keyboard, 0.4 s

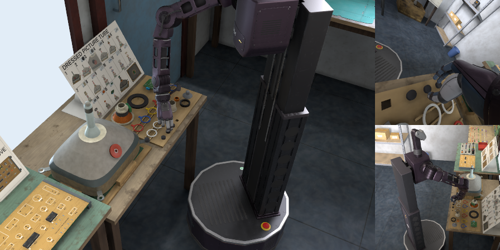R -39 1318 1345, -1 100 0, 22 0 -97, 30, tips 12 18 105, 20 60 105, 6 60 106, -8 34 55, -18 33 50. Base. Camera 2067, 2 70 72, 100 -3 0

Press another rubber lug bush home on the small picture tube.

> f21 s1
